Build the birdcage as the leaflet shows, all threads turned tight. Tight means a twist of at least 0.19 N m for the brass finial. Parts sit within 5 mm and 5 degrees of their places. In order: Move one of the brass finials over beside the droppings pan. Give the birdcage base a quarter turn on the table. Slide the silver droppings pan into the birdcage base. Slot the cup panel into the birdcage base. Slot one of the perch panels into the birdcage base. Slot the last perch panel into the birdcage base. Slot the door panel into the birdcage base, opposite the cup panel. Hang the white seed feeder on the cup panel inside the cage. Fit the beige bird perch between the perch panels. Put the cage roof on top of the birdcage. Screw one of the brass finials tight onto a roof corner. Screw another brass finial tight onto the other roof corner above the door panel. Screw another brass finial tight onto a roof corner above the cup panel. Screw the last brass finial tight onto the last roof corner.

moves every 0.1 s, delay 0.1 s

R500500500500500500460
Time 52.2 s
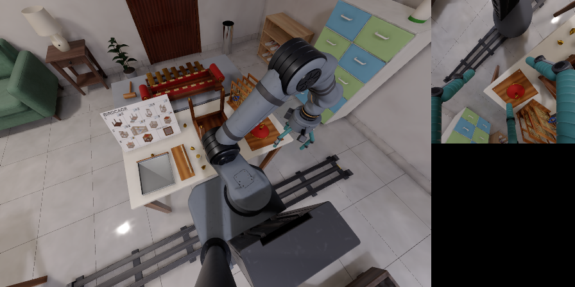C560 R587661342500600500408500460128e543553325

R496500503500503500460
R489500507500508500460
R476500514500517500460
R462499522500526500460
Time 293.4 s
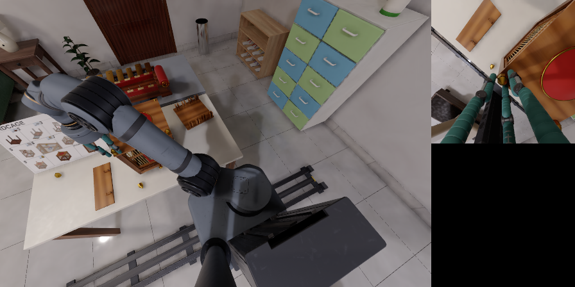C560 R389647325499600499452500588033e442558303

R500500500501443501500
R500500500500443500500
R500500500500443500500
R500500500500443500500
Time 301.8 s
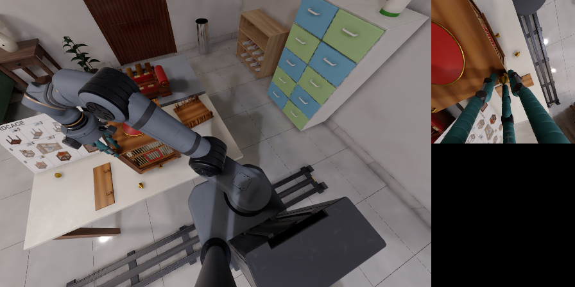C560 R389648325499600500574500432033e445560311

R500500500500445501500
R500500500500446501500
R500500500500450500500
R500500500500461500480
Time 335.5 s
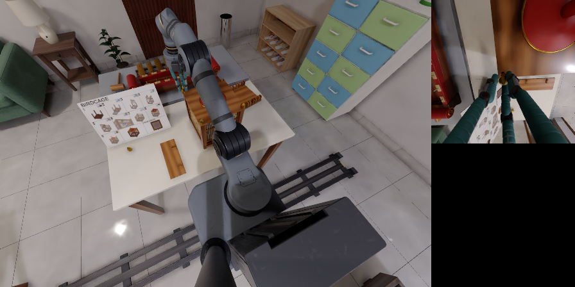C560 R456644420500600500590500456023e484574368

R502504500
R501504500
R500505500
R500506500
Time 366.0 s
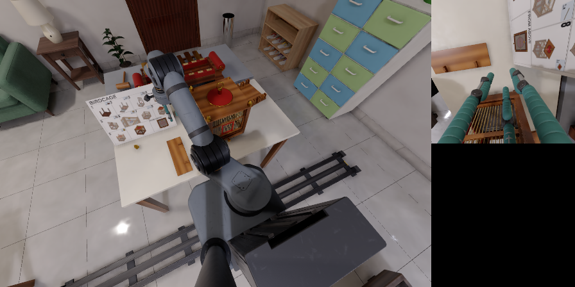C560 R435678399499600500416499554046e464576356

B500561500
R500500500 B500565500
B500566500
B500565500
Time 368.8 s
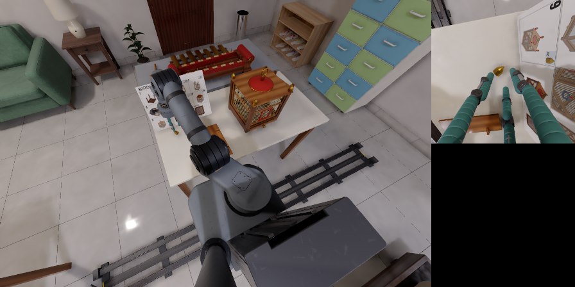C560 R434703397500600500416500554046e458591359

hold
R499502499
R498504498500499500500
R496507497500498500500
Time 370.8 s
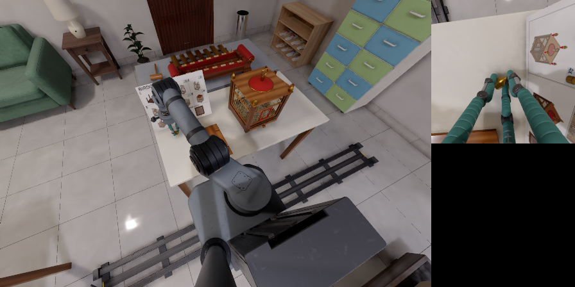C560 R431715396499600500414499550029e455600360

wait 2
R500497500
R500492501
R500485501
R501477500501498502500
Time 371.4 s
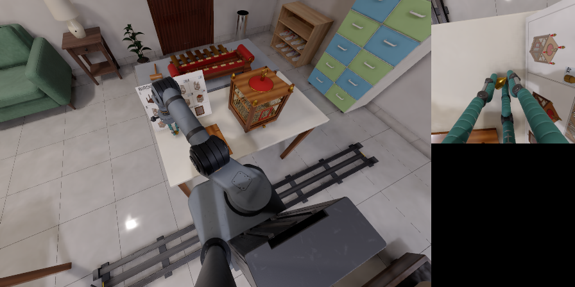C560 R431713396499600500414499550029e455599359

R502465501503493506500
R504453503505489511500
R505444503506485515500
R507440503505483517500
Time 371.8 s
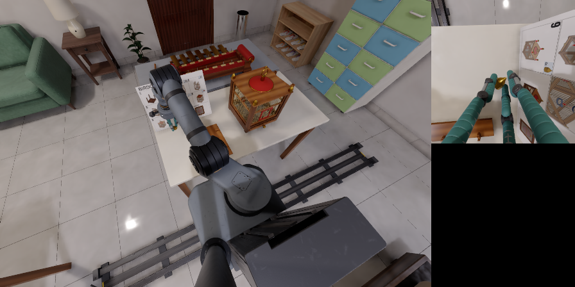C560 R432699396490599505410489542029e460584357

R507438504504482519500
R506438504503481520500
R506437504502481520500
R506437503501481521500
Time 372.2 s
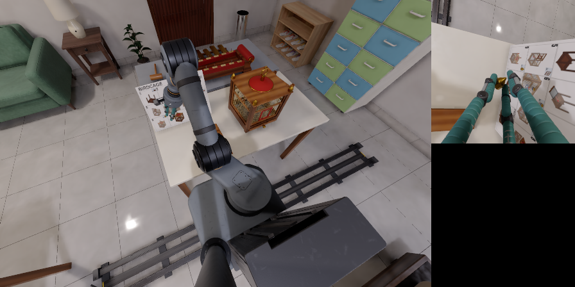C560 R435673397463593506409462516029e477563353

R510442504499481521500
R516448505498481521500
R527461509496481521500
R537473512495481521500
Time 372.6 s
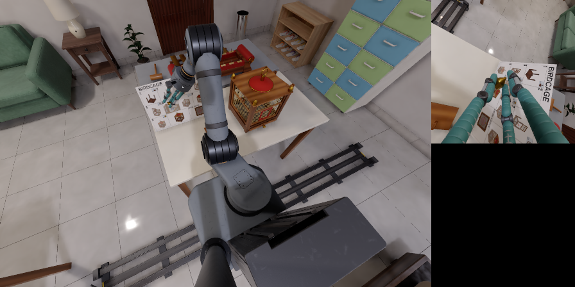C560 R439648399438578494423437491029e494557356

R546486514494482520500
R549494514493483518500
R539499511494487514500
R525500507496492509500
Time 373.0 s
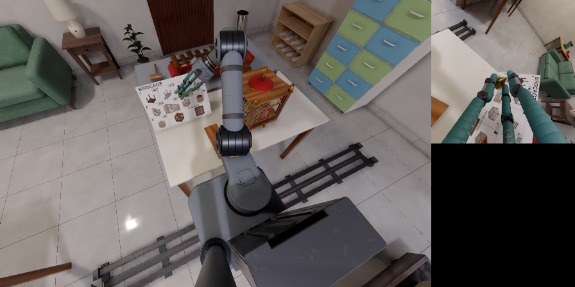C560 R457640404424557470447418479029e514570374

R510500502498496504500
hold
hold
hold
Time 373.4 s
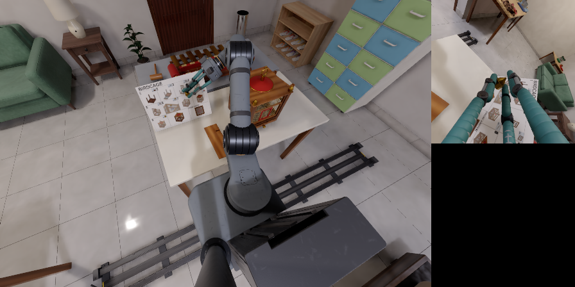C560 R464640406422550462455413478029e521579380

hold
R500496500e498497500
R500488500e498490500
R500480500e499482500
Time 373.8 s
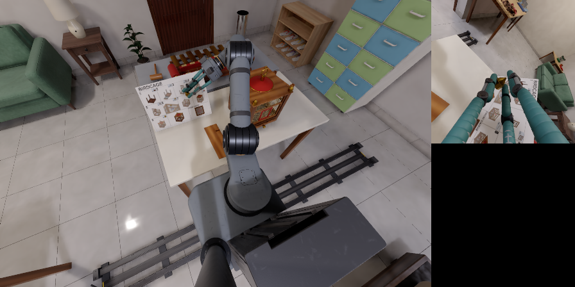C560 R464640406422550462455413478029e520579380

R501475499e500478499
R501477500e501479499
R500481500e500482500
R499482500e500482501
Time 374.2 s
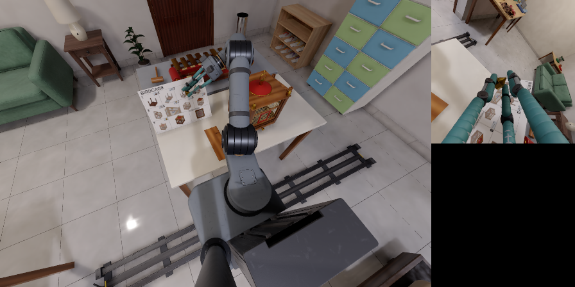C560 R464638406422550463455413478029e520578380

R499481500e500482501
R500482500e500482501
R501482500e500481501
R500484500e500482501
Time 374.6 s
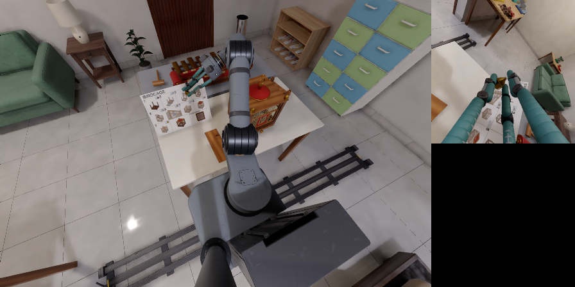C560 R464638406422550462455413478029e520578380

R500490500e500488502
hold
hold
hold
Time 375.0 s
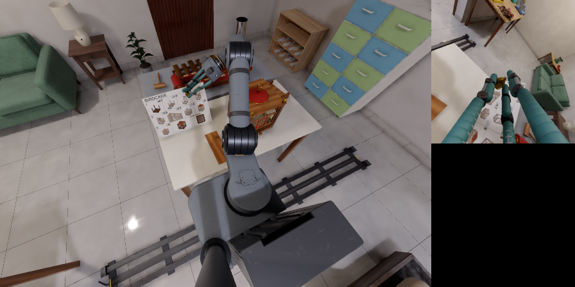C560 R464640406422550462455413478029e520579380

hold
hold
B500497500
R500500500 B500492500
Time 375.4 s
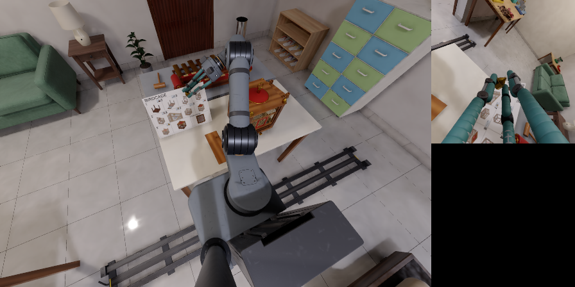C560 R464640406422550462455413478029e520579380

B500484500
B500475500
B500467500
B500460500
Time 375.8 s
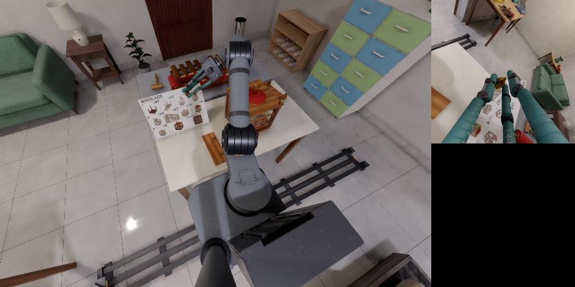C560 R464640406422550463455413478029e519579380

B500453501
B500448501
B500442500
B500438500
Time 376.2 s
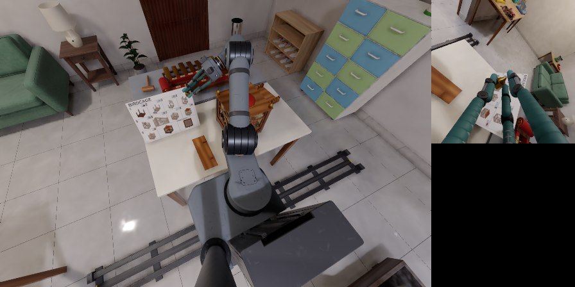C560 R464640406422550463455413478029e518579379

B500434501
B500432501
B499429500
B499429500
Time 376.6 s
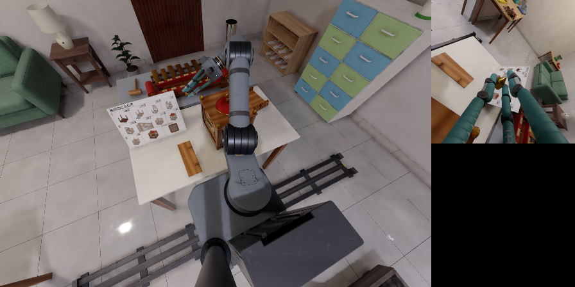C560 R464640406422550462455413478029e517579379

B500429501
B500430501
B500432500
B500436500
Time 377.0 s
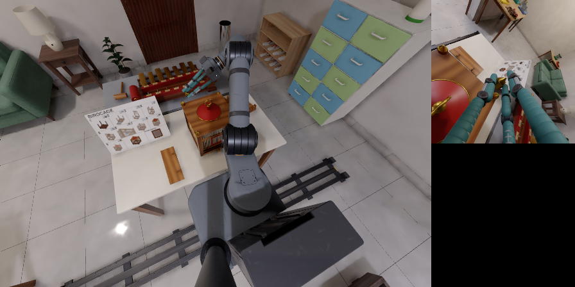C560 R464640406422550462455413478029e517579379

B499438500
B499444501
B500449501
B500455500
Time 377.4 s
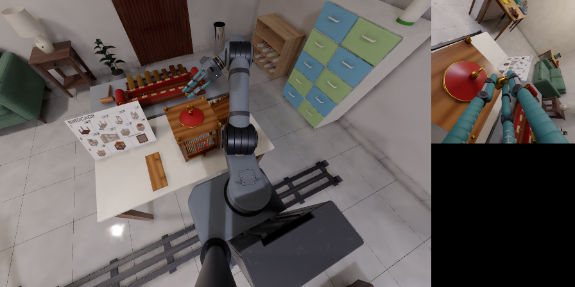C560 R464640406422550462455413478029e517579379

B500462500
B500469500
B500477500
B500486500
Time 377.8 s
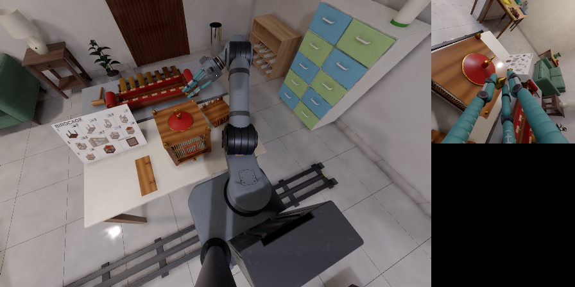C560 R464640406422550462455413478029e518579379

B500494500
hold
hold
hold
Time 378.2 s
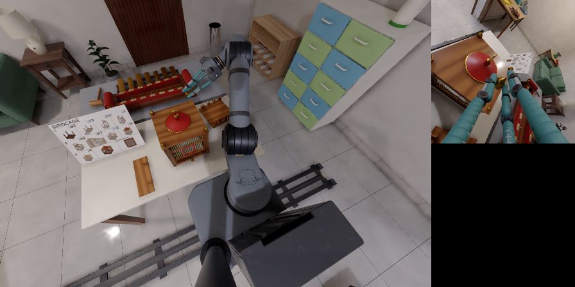C560 R464640406422550462455413478029e520579380

hold
hold
hold
R499505500
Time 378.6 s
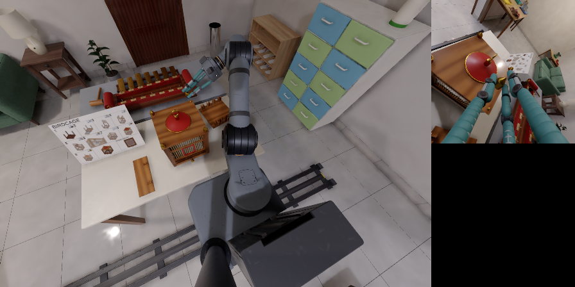C560 R464640406422550462455413478029e520579380

R499511500
R499521500
R500529500
R500534499
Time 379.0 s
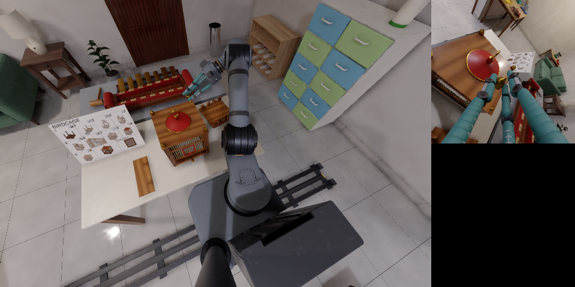C560 R464647406422550462455413478029e520582381

R499533499
R499528499
R500522500
R500515500
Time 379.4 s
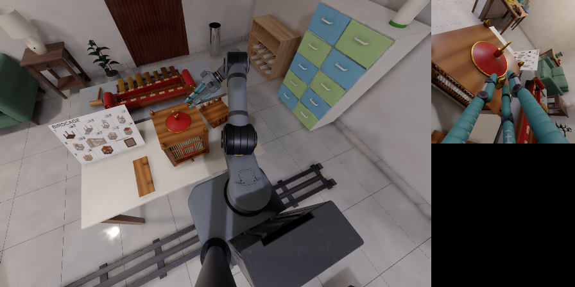C560 R463660405422550462456413478029e520590384

R500510500
R500506500
R500504501
hold
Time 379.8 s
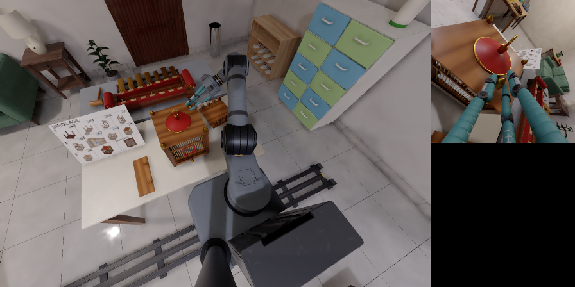C560 R463664406422550462455413478029e520593385

hold
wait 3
R500499499
hold
hold
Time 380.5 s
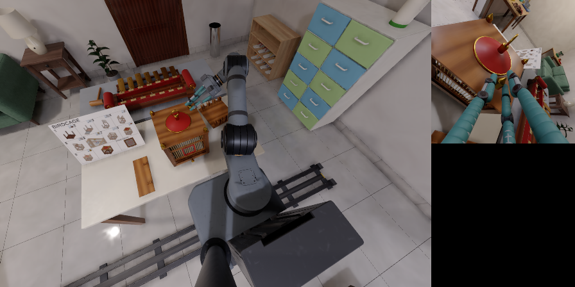C560 R463664406422550462455413478029e520594385

R500500500
hold
R500501500
R500503499
R501506498
R501508499
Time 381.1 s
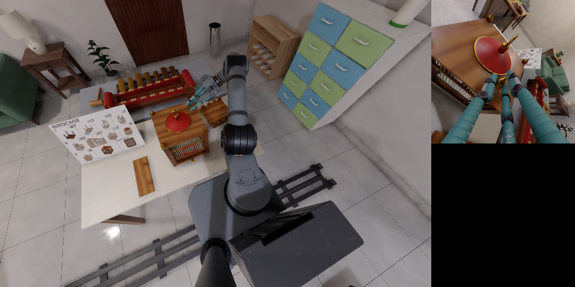C560 R463665405422550462455413478029e519594386

R500507500
R501505501
R502504501
R504503501
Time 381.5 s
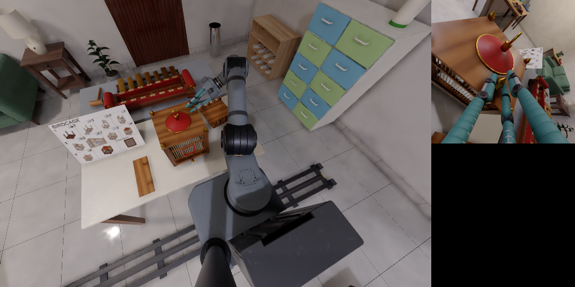C560 R463668405422550462455413478029e520596386

R505504502
R505505502
R504506502500500499500
R502505501500500499507
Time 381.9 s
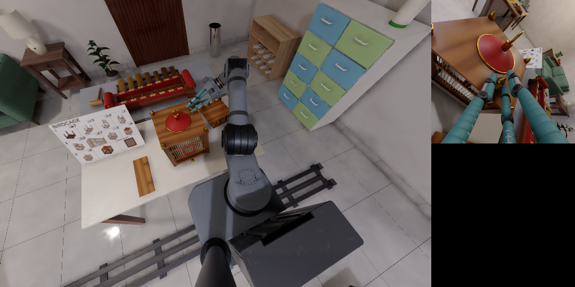C560 R465668406421549462456413478030e521597387

R499503500500500499514
R499500500501500496500
R499495500503500493500
R500496500506500488500
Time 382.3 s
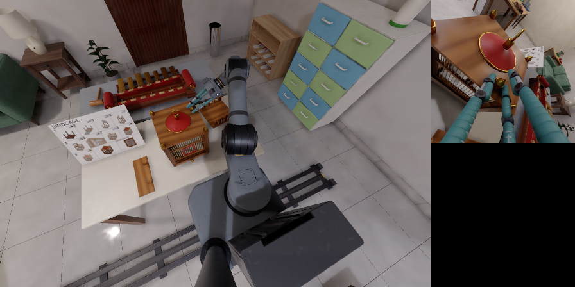C560 R465669406422551463454414478040e521596386

R500499500508500484500
R499502499510500480500
R499503500511499476500
R500503500512499474500
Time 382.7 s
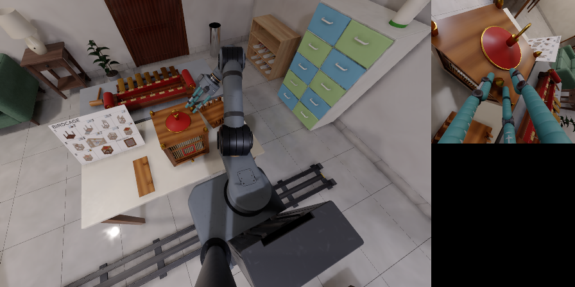C560 R465668406436571470436429470044e513582380

R501503500513500473500
R501502500513500474500
R501502500512499475500
R501502501510499478500
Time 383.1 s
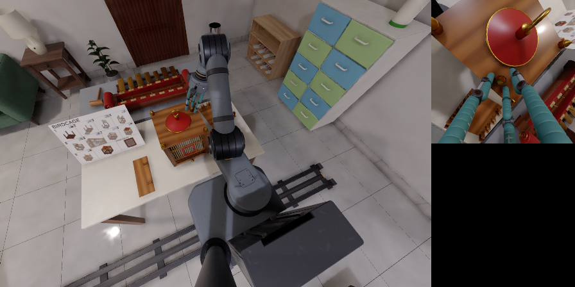C560 R465669406468594485415465460044e497568368

R500502501509500481500
R501502501507500485500
R500502500504500490474
R500502500502500495500
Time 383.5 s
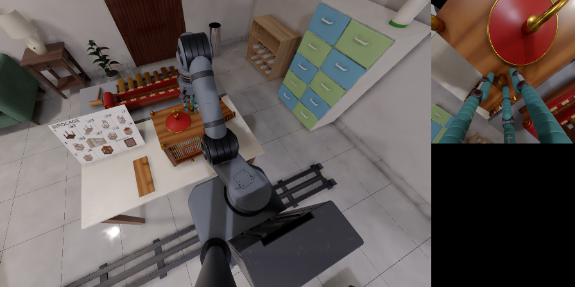C560 R466670406495600498410495457044e485565361

R501501500
hold
hold
hold
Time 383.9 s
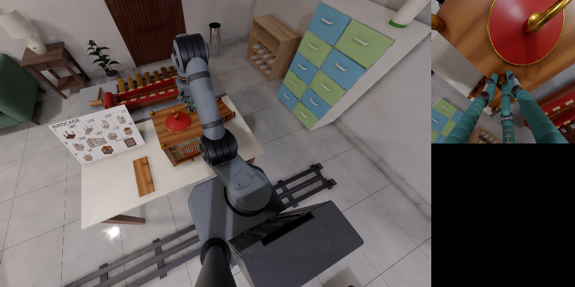C560 R466670406500600500410500457024e482565360

hold
R500500500500500500492
hold
hold
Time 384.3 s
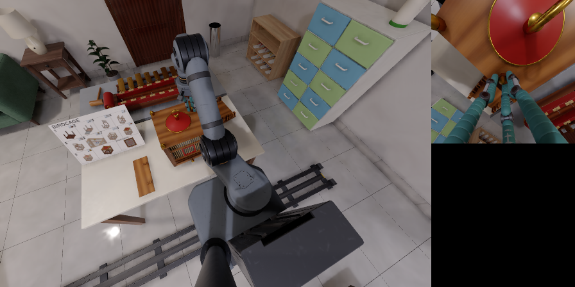C560 R466670406500600500410500457024e482565360

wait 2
R500498500
R500494500
R500490501500498500500
R499487502500493500500
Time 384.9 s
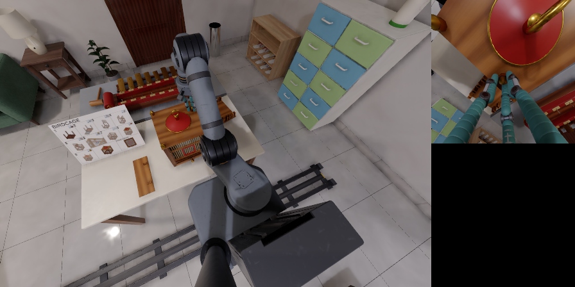C560 R466669406500600500410500457023e483565359

R498487505500479500500
R497489508500465500500
R496491511500456501500
R495492512500451501500
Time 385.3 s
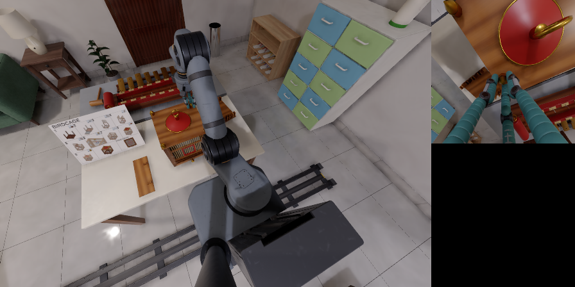C560 R465664408500600500427500432023e484564360

R495493512500449501500
R495495512500449500500
R495498512500449500500
R495501512500449501500
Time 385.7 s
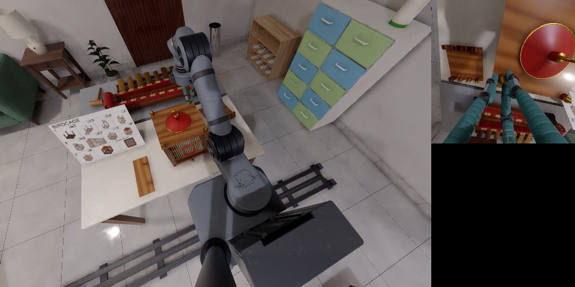C560 R463661413500600499492499400023e485567363

R495504512501448501500
R495507512501449501500
R495507512501451501500
R495507511500455501500
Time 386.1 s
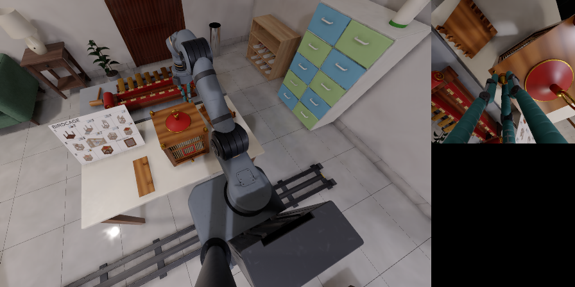C560 R461663418500600499564500423023e485572368

R496505508500466500500
R498503505501478500500
R499501502501489500500
hold
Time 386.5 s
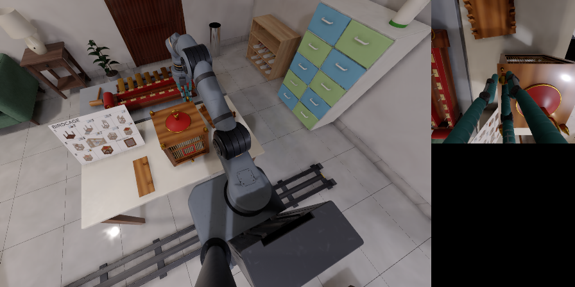C560 R459665422500600499594500465023e484578371

hold
hold
R501500500
R502499501
R503500502
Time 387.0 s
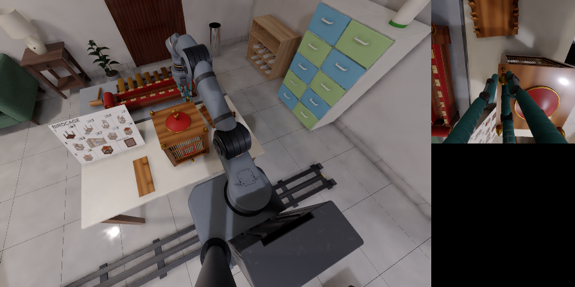C560 R459665422500600500595500468023e484578371

R504501502
R504501502
R505500502
R505500502
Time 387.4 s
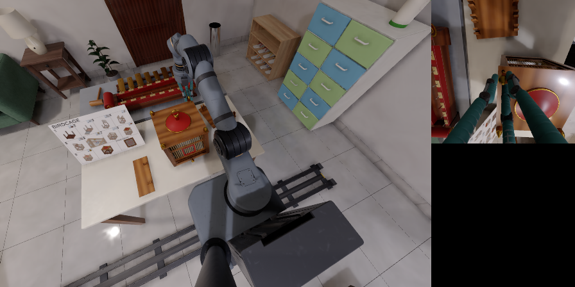C560 R461665423500600500595500467023e485578371

R505501502
R503502501
R502503501
R501504501
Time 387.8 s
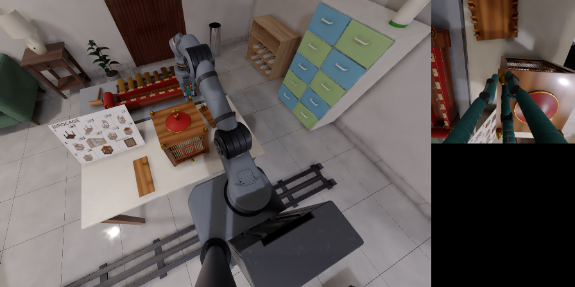C560 R462666424500600500595500467023e486578372

R501504500
R500505500
R500505500
R500500500
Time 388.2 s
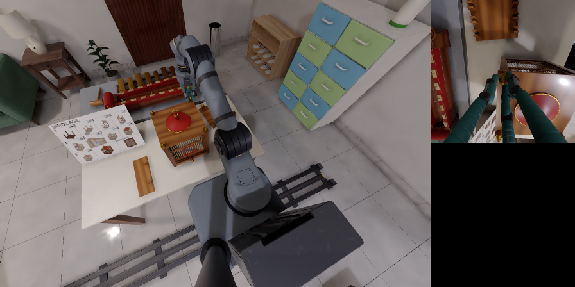C560 R463667424500600500595500467023e486579373

hold
hold
hold
hold
